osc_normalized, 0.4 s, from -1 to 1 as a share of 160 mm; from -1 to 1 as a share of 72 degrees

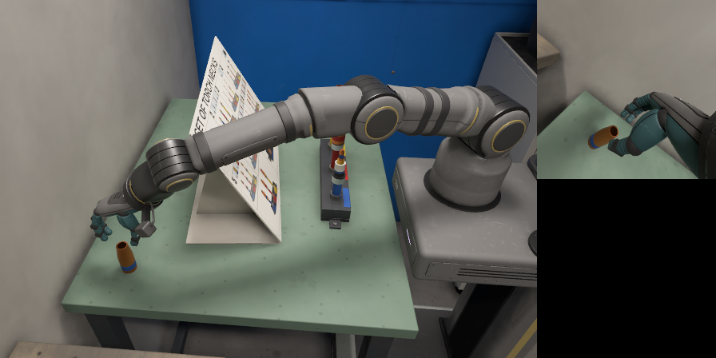R 706 209 87, 10 -2 -99, 98 -17 10, 41, tips 12 13 105, 20 66 105, 5 66 105. Base. Camera 399 670 627, 7 -76 -64, -100 -9 0

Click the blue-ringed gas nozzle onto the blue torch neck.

[-0.004, 0.001, -0.129, -0.007, -0.004, 0.000, -0.01, 0.000, 0.000, 0.000, 0.000, 0.000, 0.000, 0.000, 0.000, 0.000, 0.000, 0.000, 0.000]
